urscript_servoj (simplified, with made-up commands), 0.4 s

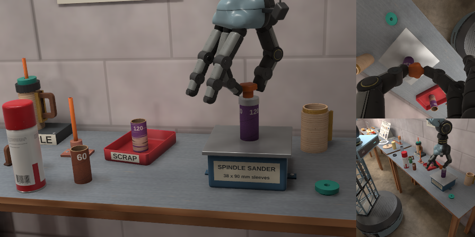R joints 23 48 30 95 -32 46 -154, 773 -29 212, 0 0 -100, -100 7 0, 27, tips 0 -26 175, 30 102 173, 0 24 177, -30 104 173. Torso joints 581. Base. Camera 216 -708 424, 48 82 -30, 85 -52 -6
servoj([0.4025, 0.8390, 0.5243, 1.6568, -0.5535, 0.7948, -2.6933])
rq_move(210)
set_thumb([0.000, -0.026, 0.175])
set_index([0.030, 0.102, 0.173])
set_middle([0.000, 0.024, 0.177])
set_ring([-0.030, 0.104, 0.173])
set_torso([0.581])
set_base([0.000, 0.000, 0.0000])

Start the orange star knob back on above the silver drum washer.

servoj([0.3685, 0.8649, 0.5510, 1.5758, -0.5501, 0.8647, -2.7335])
rq_move(235)
set_thumb([0.000, -0.013, 0.171])
set_index([0.030, 0.099, 0.175])
set_middle([0.000, 0.005, 0.170])
set_ring([-0.030, 0.101, 0.174])
set_base([0.000, 0.000, -0.0001])
